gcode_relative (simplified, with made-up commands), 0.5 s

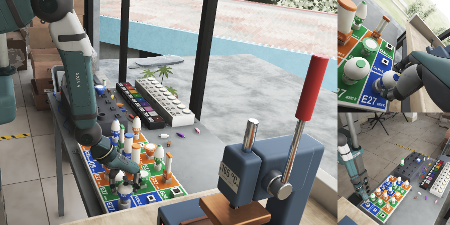R 192 492 104, 0 0 -100, 29 96 0, 34, tips 15 12 125, 15 78 125, 6 44 70. Base. Camera 1010 195 787, -81 41 -42, 41 91 10

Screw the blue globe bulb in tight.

G91 G1 X0.0 Y0.0 Z0.0 A0.0 B0.0 C0.0 S9.7
M100 (thumb) -10.1 18.3 0.3
M100 (index) 10.5 -17.2 -1.9
